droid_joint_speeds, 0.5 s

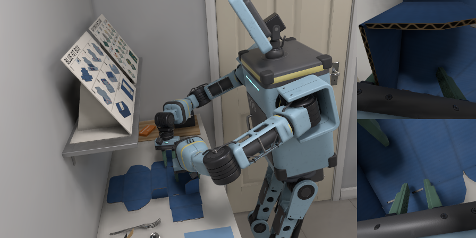R joints 65 28 -67 90 68 -84 -24, 469 -99 906, 1 22 -97, 98 -19 -3, 30. L joints 82 25 -100 98 -101 56 -16, 400 11 888, -1 -35 -94, 100 0 -1, 83. Torso joints 515. Base. Camera 456 1231 1759, -4 -90 -43, -99 9 -11

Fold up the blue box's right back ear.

[0.05, -0.03, 0.07, -0.13, -0.06, -0.17, 0.61, 1.00, 0.00, 0.00, 0.00, 0.00, 0.00, 0.00, 0.00, 0.24, 0.000, 0.000, 0.000, 0.000]
